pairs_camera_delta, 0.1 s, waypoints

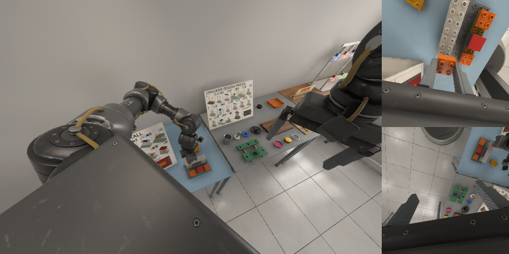R 247 49 293, 0 64 77, -78 -48 40, 110. L -11 189 745, 1 64 77, 43 69 -58, 30. Base. Camera 807, 0 -64 -77

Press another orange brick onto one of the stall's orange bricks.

R: position x=+0 y=+0 z=+1 rotation rx=+0.0 ry=-0.1 rz=+0.0 | L: position x=+11 y=+22 z=-18 rotation rx=-0.5 ry=+0.8 rz=+1.5 grip=-14 | base forward=+0 left=+0 turn_left=+0.0
